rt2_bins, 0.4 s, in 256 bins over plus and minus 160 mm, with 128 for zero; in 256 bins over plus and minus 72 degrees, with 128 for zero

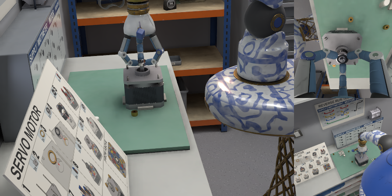R 410 1 127, 1 1 -100, 86 -51 0, 26, tips 0 -22 132, 17 9 132, -18 10 132. Base. Camera 451 1180 583, -4 -90 -43, -100 7 -5

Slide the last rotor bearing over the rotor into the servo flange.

0 128 127 117 128 128 128 236 128 128 128 128 128 128 128 128 128 128 128 128
